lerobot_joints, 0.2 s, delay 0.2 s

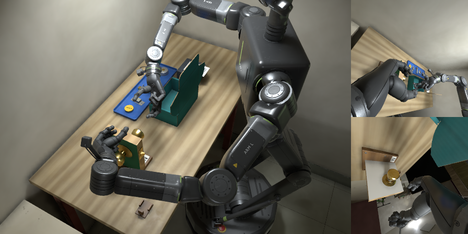R joints 90 39 -111 106 -25 19 -28, 447 43 1040, 50 87 0, -61 35 -71, 71, tips 15 4 125, 23 89 126, 6 90 126, -10 40 65, -22 39 59. L joints 65 50 -50 63 132 -85 34, 509 242 1139, -50 -86 -10, -77 39 50, 45, tips 15 -17 124, 23 -77 126, 6 -77 126, -10 -40 66, -22 -39 60. Torso joints 359. Base. Camera 342 921 1939, -2 -68 -74, -100 2 0
{"right_j1.pos": 90.2, "right_j2.pos": 38.8, "right_j3.pos": -110.9, "right_j4.pos": 105.9, "right_j5.pos": -25.2, "right_j6.pos": 18.8, "right_j7.pos": -27.6, "right_grip.pos": 74, "right_thumb_x.pos": 14.8, "right_thumb_y.pos": 3.8, "right_thumb_z.pos": 124.5, "right_index_x.pos": 23.4, "right_index_y.pos": 89.5, "right_index_z.pos": 125.6, "right_middle_x.pos": 6.1, "right_middle_y.pos": 89.9, "right_middle_z.pos": 125.7, "right_ring_x.pos": -9.6, "right_ring_y.pos": 39.8, "right_ring_z.pos": 65.4, "right_little_x.pos": -21.6, "right_little_y.pos": 39.1, "right_little_z.pos": 59.1, "left_j1.pos": 65.0, "left_j2.pos": 49.9, "left_j3.pos": -49.6, "left_j4.pos": 63.2, "left_j5.pos": 132.1, "left_j6.pos": -85.3, "left_j7.pos": 34.4, "left_grip.pos": 47, "left_thumb_x.pos": 14.8, "left_thumb_y.pos": -16.5, "left_thumb_z.pos": 124.2, "left_index_x.pos": 23.4, "left_index_y.pos": -76.7, "left_index_z.pos": 125.6, "left_middle_x.pos": 5.9, "left_middle_y.pos": -76.6, "left_middle_z.pos": 125.6, "left_ring_x.pos": -10.2, "left_ring_y.pos": -40.0, "left_ring_z.pos": 66.1, "left_little_x.pos": -21.7, "left_little_y.pos": -38.7, "left_little_z.pos": 59.5, "t1.pos": 358.6, "forward.pos": 0.0, "left.pos": 0.0, "turn_left.pos": 0.0}

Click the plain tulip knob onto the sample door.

{"right_j1.pos": 92.3, "right_j2.pos": 39.5, "right_j3.pos": -111.1, "right_j4.pos": 106.9, "right_j5.pos": -25.0, "right_j6.pos": 19.4, "right_j7.pos": -26.2, "right_grip.pos": 74, "right_thumb_x.pos": 15.0, "right_thumb_y.pos": 3.7, "right_thumb_z.pos": 124.5, "right_index_x.pos": 23.4, "right_index_y.pos": 89.7, "right_index_z.pos": 125.6, "right_middle_x.pos": 6.0, "right_middle_y.pos": 90.0, "right_middle_z.pos": 125.8, "right_ring_x.pos": -9.6, "right_ring_y.pos": 39.8, "right_ring_z.pos": 65.5, "right_little_x.pos": -21.6, "right_little_y.pos": 39.2, "right_little_z.pos": 59.5, "left_j1.pos": 65.0, "left_j2.pos": 49.9, "left_j3.pos": -49.6, "left_j4.pos": 63.2, "left_j5.pos": 132.1, "left_j6.pos": -85.3, "left_j7.pos": 34.4, "left_grip.pos": 47, "left_thumb_x.pos": 15.2, "left_thumb_y.pos": -16.3, "left_thumb_z.pos": 124.2, "left_index_x.pos": 23.5, "left_index_y.pos": -77.3, "left_index_z.pos": 125.6, "left_middle_x.pos": 5.9, "left_middle_y.pos": -76.8, "left_middle_z.pos": 125.7, "left_ring_x.pos": -10.3, "left_ring_y.pos": -40.0, "left_ring_z.pos": 65.8, "left_little_x.pos": -21.4, "left_little_y.pos": -38.7, "left_little_z.pos": 59.5, "t1.pos": 358.5, "forward.pos": 0.0, "left.pos": 0.0, "turn_left.pos": 0.0}
